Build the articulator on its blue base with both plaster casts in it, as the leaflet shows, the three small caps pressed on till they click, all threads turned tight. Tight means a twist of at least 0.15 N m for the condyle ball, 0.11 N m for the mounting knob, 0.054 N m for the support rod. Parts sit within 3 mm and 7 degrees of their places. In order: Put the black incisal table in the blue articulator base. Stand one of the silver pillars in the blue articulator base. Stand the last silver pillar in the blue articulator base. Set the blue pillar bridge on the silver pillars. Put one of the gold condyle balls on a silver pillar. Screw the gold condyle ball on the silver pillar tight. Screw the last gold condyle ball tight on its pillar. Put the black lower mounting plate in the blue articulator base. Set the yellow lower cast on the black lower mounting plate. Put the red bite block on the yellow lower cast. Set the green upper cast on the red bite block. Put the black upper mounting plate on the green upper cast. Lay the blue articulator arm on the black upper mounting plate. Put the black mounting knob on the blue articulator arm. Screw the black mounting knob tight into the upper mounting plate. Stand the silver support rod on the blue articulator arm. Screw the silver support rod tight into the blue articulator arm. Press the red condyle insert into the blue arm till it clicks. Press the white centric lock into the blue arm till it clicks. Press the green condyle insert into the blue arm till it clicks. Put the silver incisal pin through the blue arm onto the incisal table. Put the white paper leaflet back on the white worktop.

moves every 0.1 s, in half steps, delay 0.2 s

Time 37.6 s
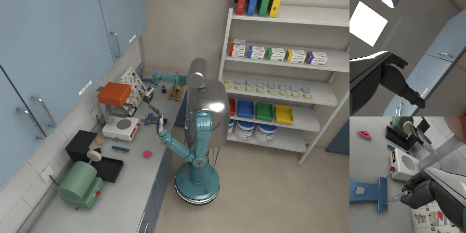C543 R445781598495600500422497437008t514536623i524559624m505558625e517764653 L459712482415447508447584493096t515512623i521394624m504394625e541802466

R500506500
R500514500
R501526502
R502532499
R500538500
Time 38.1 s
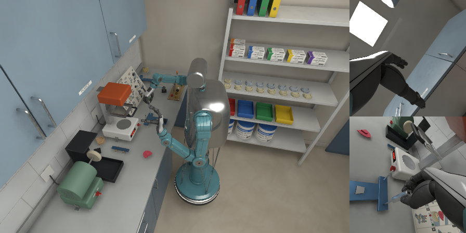C543 R445784598495600501422496437008t514536623i524559624m505558625e518765653 L459712482415447508447584493096t515512623i521394624m504394625e541802466

R500546500
R500548500
R500546500
R500542500
R500536500
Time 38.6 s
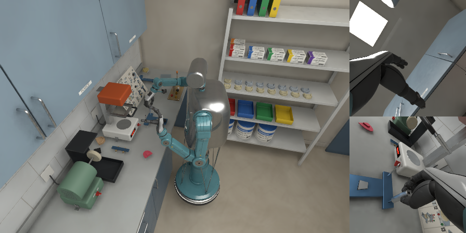C543 R445796598495600501422496437008t514536623i524559624m505558625e522769652 L459712482415447508447584493096t515512623i521394624m504394625e541802466

R500526500
R500518500
R500510500
hold
R500504500
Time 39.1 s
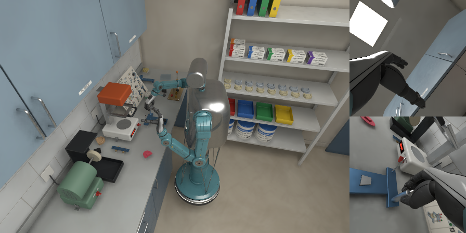C543 R445802598494600501422496437008t514536623i524559624m505558625e524771652 L459712482415447508447584493096t515512623i521394624m504394625e541802466

hold
Rt500517493i498490496m500491496
Rt500506498i499497499m500497499
Rt500499500i500501500m500501500
Rt500499500i500501500
Rt500499500i500502500m500502500
Rt500498500i500502500m500502500
Rt500494500i500506500m500507500
Rt501492500i500509500m500510500
Ri500506500m501507500
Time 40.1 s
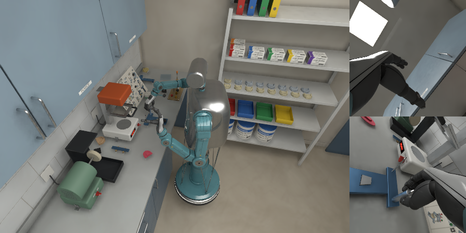C543 R445803598495600501422496437015t514532624i524563625m505562625e524771651 L459712482415447508447584493096t515512623i521394624m504394625e541802466

Rt501496501i500502501
R500496500
R500484500
R500468500
R500458500
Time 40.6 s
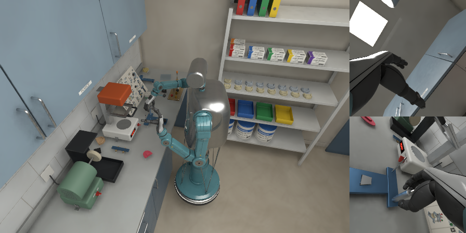C543 R445802598495600501422496437030t515524624i524569626m506570625e524771652 L459712482415447508447584493096t515512623i521394624m504394625e541802466

R500456500
R500470500
hold
hold
hold
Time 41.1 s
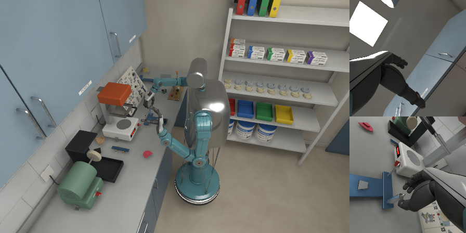C543 R445793598495600501422496437030t515524625i524569626m506570625e521768653 L459712482415447508447584493096t515512623i521394624m504394625e541802466

R500472500500504500500
R500438500500510500500
R504414505500512500500
R510408518499514498500
R527428546499516498500
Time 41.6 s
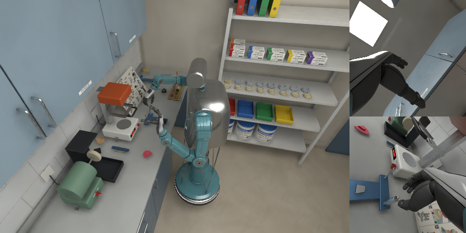C543 R445782599494600501419496442030t515524625i524569626m506570625e518764654 L459712482415447508447584493096t515512623i521394624m504394625e541802466

R543458572499516498500e559460542
R552482587499516498500e589458546
R552496588499514498500e597468535
R552500587499514498500e589492517
R552500587501514497500e575524498
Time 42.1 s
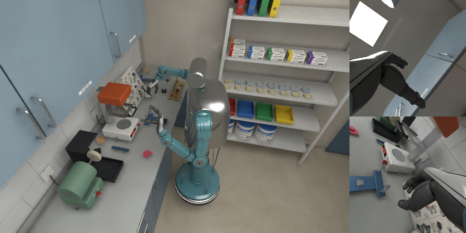C543 R456771617496600501411496455030t515524625i524569626m506570625e534754664 L459712482415447509447584493096t515512623i521394624m504394625e541802466

R553500590501516497500
R554502594501516497500
R557502596501516497500
R557502596501516496500
R557502596499516496500
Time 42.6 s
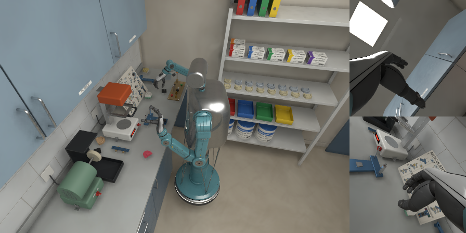C543 R470771642496600501405497468030t515524625i524569626m506570625e551764660 L459712482415447509447584493096t515512623i521394624m504394625e541802465

R557504596499516498500
R557504596501516497500
R554502594501516496500
R554502594499516496500
R556506594499518498500e523492499
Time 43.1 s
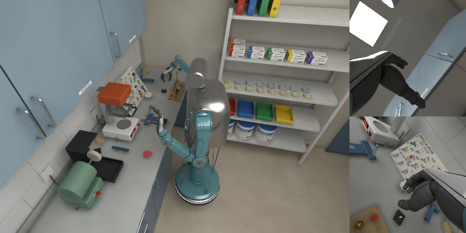C543 R484771668498600501402498482030t515524625i524569626m506570625e559768656 L459712482415447509447584493096t515512623i521394624m504394625e541802466

R552526587501518497500e528494496
R544548576501516497500
R528574550499516498500
R513590521499514498500
R503582503499510498500
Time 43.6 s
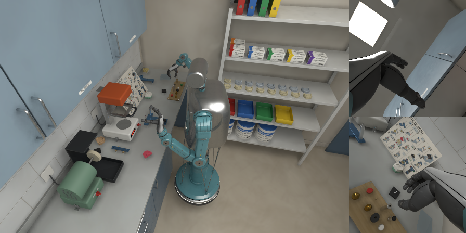C543 R496780689499600500400499497030t515524625i524569626m506570625e565770654 L459712482415447509447584493096t515512623i521394624m504394625e541802466

R499560498500506500500
R499534498
R500514500
hold
hold
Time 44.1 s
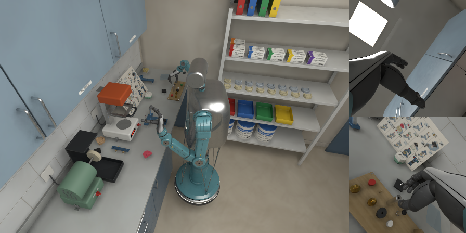C543 R496793690500600500400500502030t515524625i524569626m506570625e567775648 L459712482415447508447584493096t515512623i521394624m504394625e541802466

R502522499502502499500
R504542499
R504550499
R503546501
R500528500
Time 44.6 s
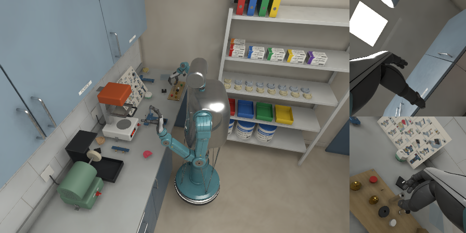C543 R497801689500600500400500503030t515524625i524569626m506570625e568778645 L459712482415447508447584493096t515512623i521394624m504394625e541802466

hold
hold
hold
Rt500504500i500496500m500498500
Rt500510500i500491500m500492500
Rt500512500i500489500m500488500
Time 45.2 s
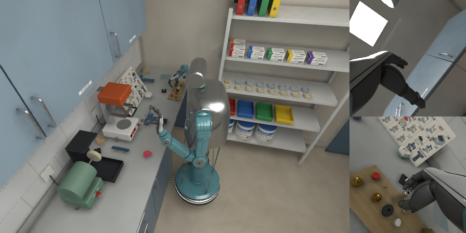C543 R497804689500600501400500503029t515525625i524568626m506569625e568779644 L459712482415447508447584493096t515512623i521394624m504394625e541802466

Rt500505500i500493500m500493500
Rt500502500i500498500m500495500
Rt501510497i499494498m500497498
Rt502521492i498490496m500493496
Rt502519493
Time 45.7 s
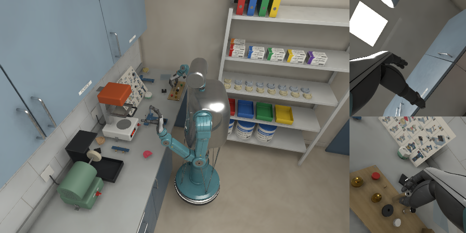C543 R497804689500600501400500503012t515533625i524560626m506560625e568779644 L459712482415447508447584493096t515512623i521394624m504394625e541802466

R500496500t501514495i498492497m499494497
R500478500t501514495i498491497m499493497
R499456498t502516495i498490497
R494436487499492498500t502516494i498490496m500492497
R485426473499484498500
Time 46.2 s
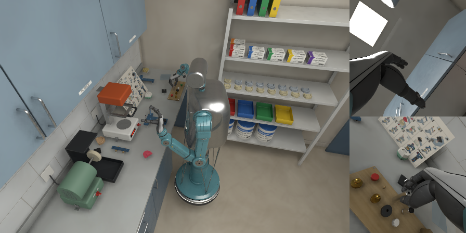C543 R497799689500600501400500503009t515535624i524559626m506560625e568778646 L459712482415447508447584493096t515512623i521394624m504394625e541802466

R471438446500478500500m500493497
R457456423498474501500
R452470412498472501500t502517494m500492497
R451476408500470500500t502520492i498489496m500491496
R451476408500470500500t503523491i497487496m499489495
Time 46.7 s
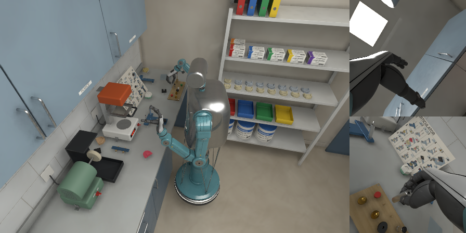C543 R489785673500600501402500482009t515535624i524559625m506560625e564774651 L459712482415447508447584493096t515512623i521394624m504394625e541802466

R451476408498470501500t503524490i497487495
R451476408498470501500
R451476408498472501500t502522491
R449476409498472501500
R449476409498470501500t502521492i498488495m501490495
